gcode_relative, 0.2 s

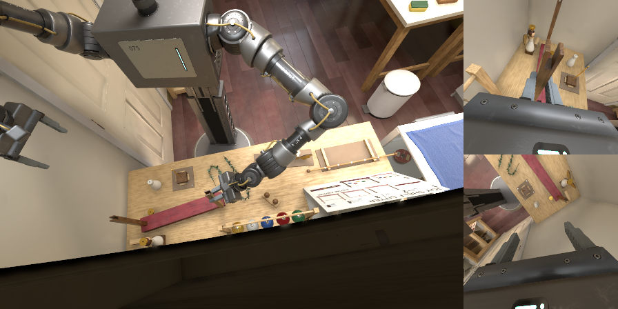R 500 -181 655, 0 0 -100, 99 -12 0, 92. L 530 160 258, 33 -80 -51, -93 -38 0, 19. Base. Camera 682 372 1104, -36 -16 -92, -9 99 -14

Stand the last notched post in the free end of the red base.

T2 G91 G1 X-3.0 Y-2.5 Z-0.3 A0.0 B0.0 C0.0 S0.0
